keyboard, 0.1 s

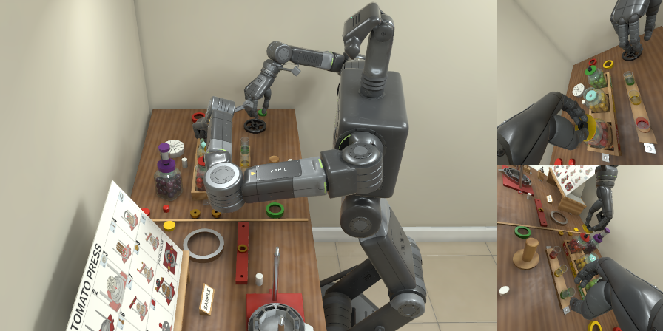R 41 998 1531, 0 100 0, -74 0 -67, 26, tips 15 26 124, 23 67 126, 6 67 125, -10 40 66, -21 39 60. L -114 988 1327, 1 100 0, 49 -1 -87, 10, tips 15 -34 124, 24 -57 125, 6 -61 125, -10 -43 56, -22 -42 51. Base. Camera 1191, 0 63 78, 100 0 0

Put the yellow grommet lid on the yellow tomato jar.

L> a5 f4 w23 q1 x10
